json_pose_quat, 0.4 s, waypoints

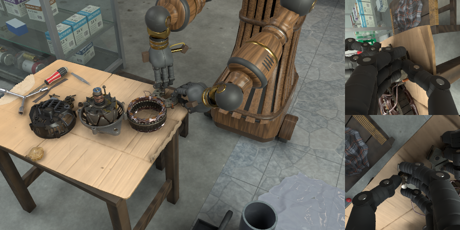R 491 -199 546, 0 0 -100, 62 79 0, 8, tips 0 -11 144, 23 4 145, 0 15 147, -23 2 144. L 513 -111 526, -29 -79 -54, 20 50 -84, 0, tips 0 7 144, 23 -4 146, 0 -7 147, -23 -8 147. Camera 1271 288 1242, -64 -37 -68, -48 88 -2
{"right": {"position": [0.491, -0.199, 0.546], "rotation": [0.001, 0.326, 0.945, 0.001], "gripper": 0.008, "thumb": [0.000, -0.011, 0.144], "index": [0.023, 0.004, 0.145], "middle": [0.000, 0.015, 0.147], "ring": [-0.023, 0.002, 0.144]}, "left": {"position": [0.513, -0.111, 0.526], "rotation": [0.082, -0.163, -0.863, 0.471], "gripper": 0.000, "thumb": [0.000, 0.007, 0.144], "index": [0.023, -0.004, 0.146], "middle": [0.000, -0.007, 0.147], "ring": [-0.023, -0.008, 0.147]}}

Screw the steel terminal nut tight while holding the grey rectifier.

{"right": {"position": [0.492, -0.198, 0.545], "rotation": [0.001, 0.672, 0.740, 0.000], "gripper": 0.000, "thumb": [0.000, -0.004, 0.141], "index": [0.023, 0.005, 0.145], "middle": [0.000, 0.008, 0.144], "ring": [-0.023, 0.002, 0.145]}, "left": {"position": [0.513, -0.111, 0.524], "rotation": [0.083, -0.162, -0.864, 0.470], "thumb": [0.000, 0.005, 0.144], "middle": [0.000, -0.003, 0.146], "ring": [-0.023, -0.004, 0.146]}}
